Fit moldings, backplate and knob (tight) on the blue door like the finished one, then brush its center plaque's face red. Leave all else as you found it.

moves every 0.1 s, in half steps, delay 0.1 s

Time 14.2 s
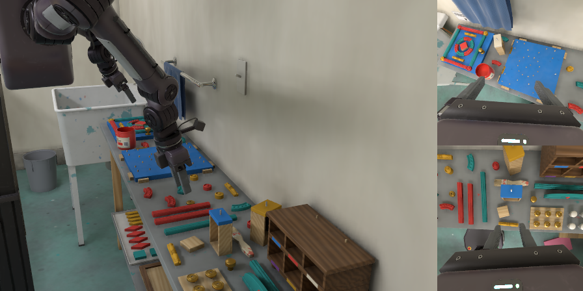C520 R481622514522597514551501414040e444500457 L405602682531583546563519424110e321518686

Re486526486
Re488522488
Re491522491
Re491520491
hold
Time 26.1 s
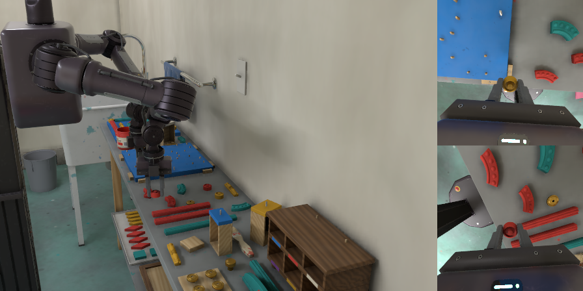C520 R449661579500600500599500515030e476563517 L426659634500600500540500408031e390551686

B500502500
B500508500
L498500498 B500518500
B500529500
B500538499
B500546499
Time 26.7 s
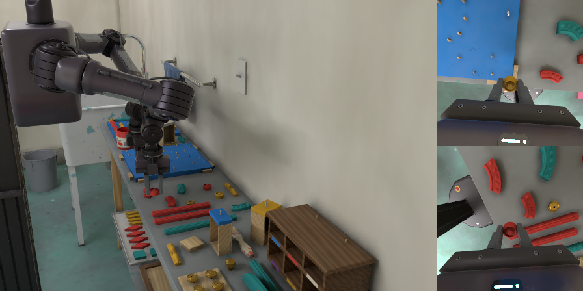C520 R446661587500600500599500515030e471563528 L422658641500600501540501408031e386551697

B500552500
B500556500
B500558499
B500559499
B500558499
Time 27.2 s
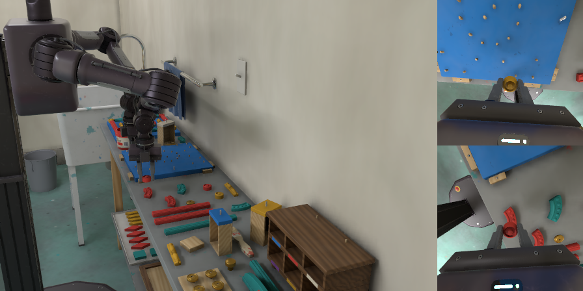C520 R433661615500600500599500514030e458563556 L410659669500600500539500408031e374551725

B500555500
B500551500
B500546500
B500538499
B500529499
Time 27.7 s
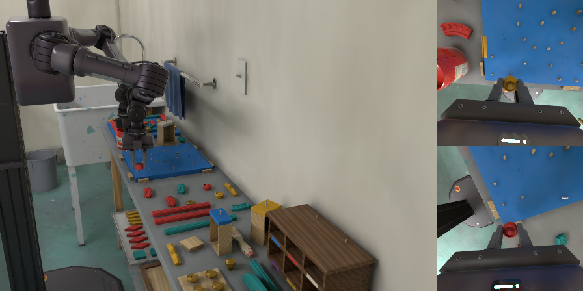C520 R422661641500600499599500514030e447563580 L398659696500600500539500408031e363551750

B500520500
B500510500
hold
hold
B500500500
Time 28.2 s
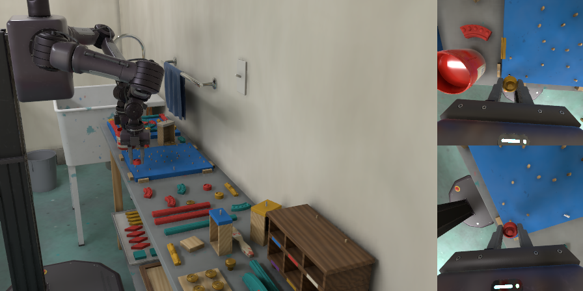C520 R419661648500600500599500514030e445563585 L396659702500600500539500408031e361551754

hold
hold
hold
hold
R498512502 L498510498
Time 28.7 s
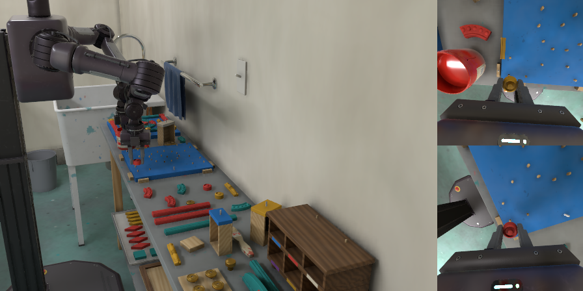C520 R419661648500600500599500514030e445563585 L395659702500600500539500408031e361551755

R499524506 L496522499e498522498
R499528504 L496526501e494530499
R498528502 L496524503e494526499
R498526500 L498526500500500498500
R500520498 L498528498
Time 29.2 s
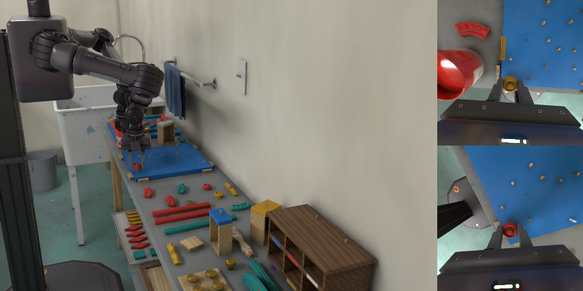C520 R419668649500600500599500514030e444567587 L395665702500600500539500408031e360557754

R500510498 L498524498
L498518498
hold
hold
R500500498 L498512498
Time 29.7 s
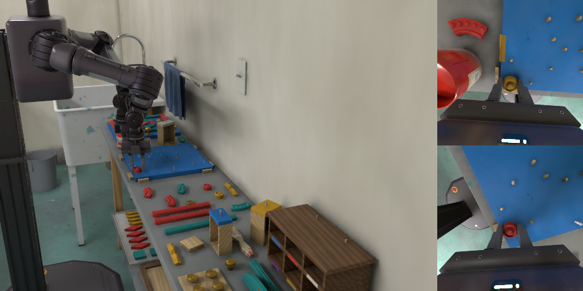C520 R419670649500600500599500514030e444568588 L395668702501600501539500408031e360558754

hold
L500508500
L498504498
hold
hold
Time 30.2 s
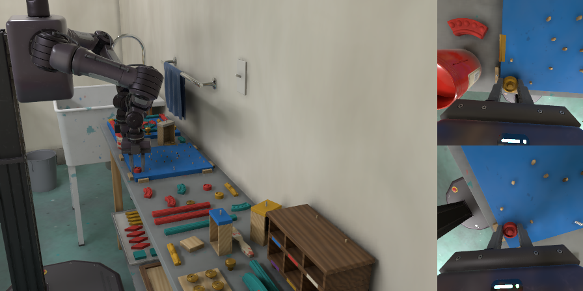C520 R419670649500600500599500514030e444568587 L395668702500600500539500408031e360559754

L496502499
L496502501
L498502500
L500504500
hold
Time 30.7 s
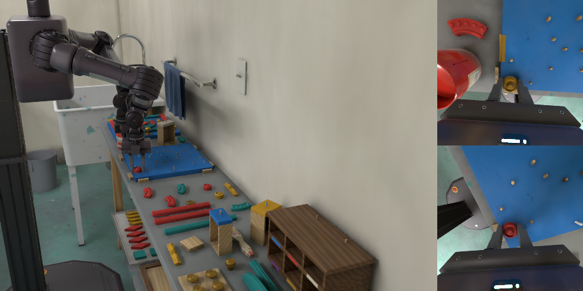C520 R419670649500600500599500514030e444568587 L395668702500600500539500408031e359559754

hold
L502502498
L501504496
L499504496
hold
L497502494
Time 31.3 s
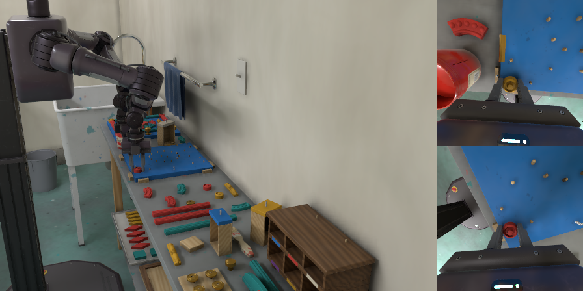C520 R419670649500600500599500514030e444568587 L395668702500600501539500408031e360559754

L495502493
L493502495
L492504499
hold
L490504503
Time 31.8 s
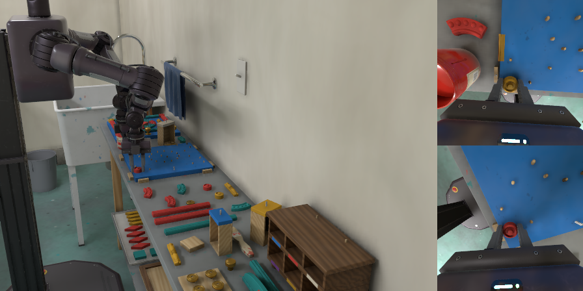C520 R419670649500600500599500514030e444568587 L395668702501600500539500408031e360559754

L491504505
L493504507
L497504505
L501504504
L503504506
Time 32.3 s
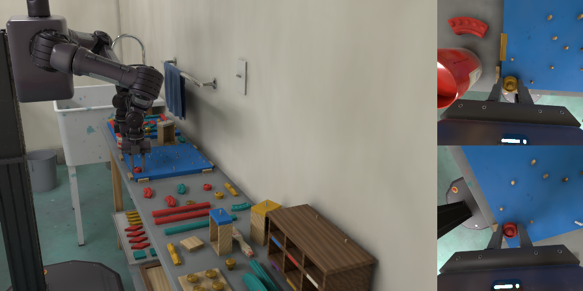C520 R419670649500600500599500514030e444568587 L394668703500600500539499408031e359559755

L505504505
L507504503
L506504499
L506504497
L507504495
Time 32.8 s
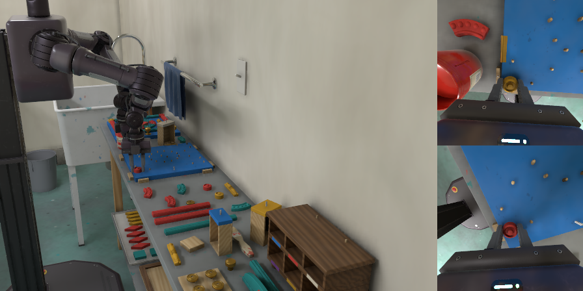C520 R419670649500600500599500514030e444568587 L395669703500600500539500408031e360559754

L500500500
L498500500
hold
L498502498500500500500
L498504498
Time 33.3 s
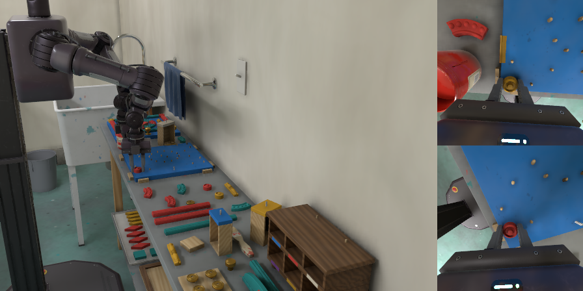C520 R419670649500600500599500514030e444568587 L395669703500600500539500408031e359559754

L500506498498500500500
L500504498
L500506498498500500500
L500508498
L498508498
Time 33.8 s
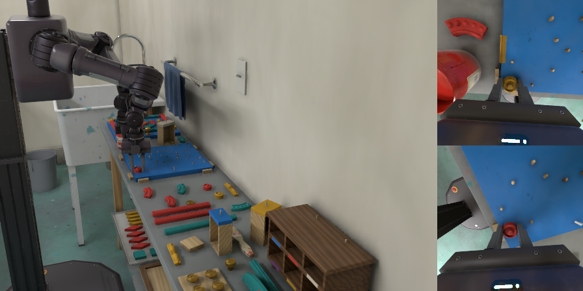C520 R419670649500600500599500514030e444568587 L395670703500600499539499408031e359559754

L498506498
hold
L498504498500500500500
L500498498
hold
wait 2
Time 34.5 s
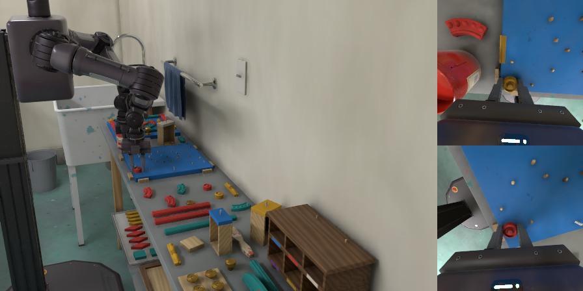C520 R419670649500600500599500514030e444568587 L395670703500600499539499408031e359560754

hold
R498500498500500500510 L498500498500500500510
R498500498500500500507 L498500498500500500507
hold
hold
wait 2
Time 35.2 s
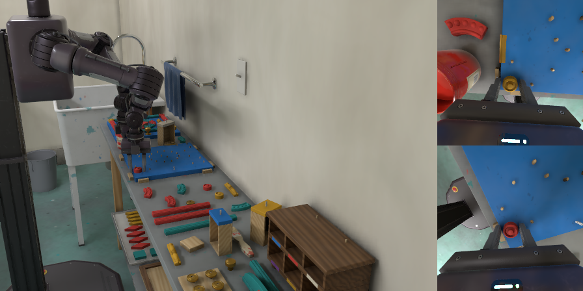C520 R419670649500600500599500514037e444568587 L395670703500600499539499408038e359560754

R500498500 L500496498
R502474498 L500472498
R504446497500500500506 L500438500500500500540
R526434484 L501406504500500500540
R558440467 L504388512500500500540e482442513
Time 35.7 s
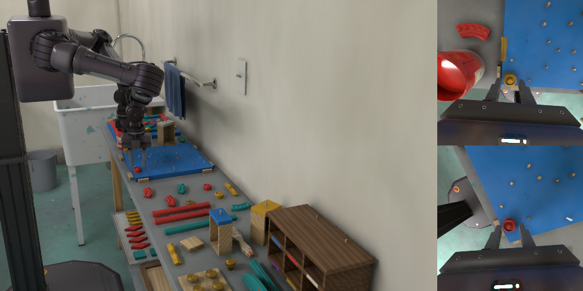C520 R420662649500600500599500514037e445565586 L395661703500600499539499408038e358557755

R582466453 L518402540502502500540
R595494447 L537430571502502500533
R601508445 L547474596500502502500
R603510446e495480454 L550512604500504502500
R601510447 L542552589
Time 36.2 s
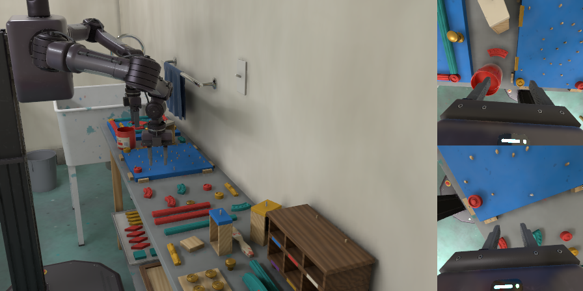C520 R447658634499600500599501514043e445556568 L406644723500600499537500407085e349545760

R601510447 L530582566502502498500e525526490
R601510445 L515586536
R601510443 L504574512
R599510443 L498546500
R599508445
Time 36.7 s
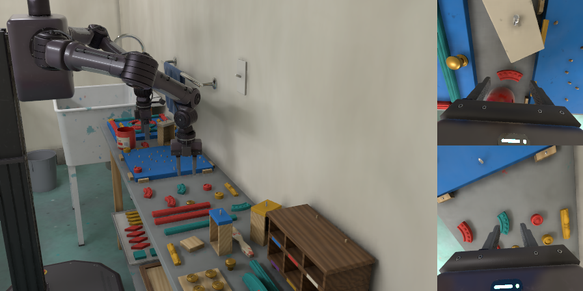C520 R476661619499600500599501514043e444554563 L410663733500600500536500407085e353553758

R597508447 L498500498
R596508449
R580506456
R560504467
R532500481
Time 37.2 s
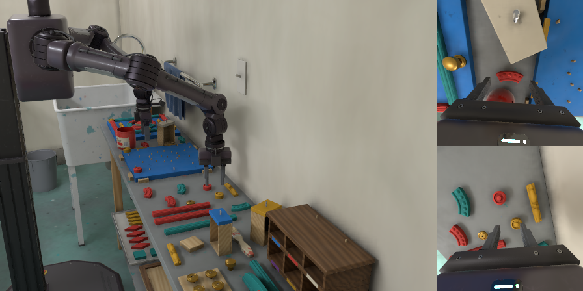C520 R500663606499600500599501514043e445556571 L410663733500600500536500407085e353553758

R509498495
hold
hold
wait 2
R496498499
R494498499
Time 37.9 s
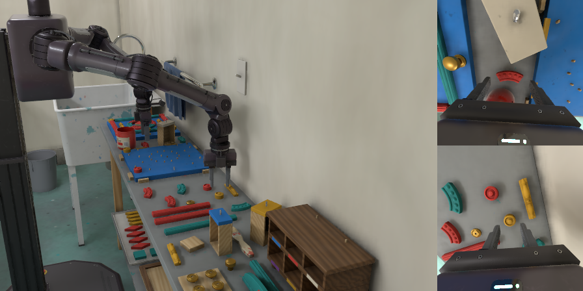C520 R501663606500600500599500514043e445557572 L410663733500600500536500407085e353553758

hold
hold
R498526502 L500528500
R499554504 L500554500
R497556505 L500556500
